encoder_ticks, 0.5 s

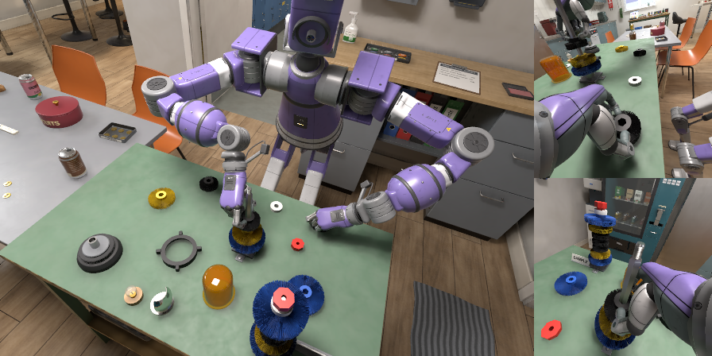R joints 109 40 -89 121 45 -65 95, 499 5 134, -2 39 -92, 100 4 0, 17, tips 18 24 107, 17 68 108, 6 45 62, -10 43 56. L joints 94 79 -98 121 112 -39 -33, 318 188 14, -34 -19 -92, -50 86 0, 19, tips 17 -23 107, 17 -70 108, 6 -43 74, -10 -40 66. Torso joints 398. Base. Camera 948 197 776, -68 -23 -70, -39 92 8
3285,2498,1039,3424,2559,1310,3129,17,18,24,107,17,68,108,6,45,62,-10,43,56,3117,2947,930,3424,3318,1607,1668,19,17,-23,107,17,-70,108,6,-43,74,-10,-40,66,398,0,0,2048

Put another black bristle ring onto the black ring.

3251,2495,1022,3412,2512,1330,3138,3,18,26,106,18,65,107,6,45,62,-10,43,56,3113,2944,928,3419,3319,1610,1662,2,17,-28,104,18,-60,104,6,-43,71,-10,-40,63,399,0,0,2048
